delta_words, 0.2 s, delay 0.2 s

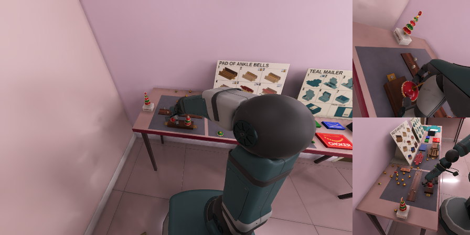R -13 540 504, 0 100 0, -35 0 94, 24, tips 17 20 107, 17 73 108, 6 45 64. Base. Camera 579, 0 72 70, 100 0 0

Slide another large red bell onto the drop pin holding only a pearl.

R down 16 tipaway 0 close 1m500500500
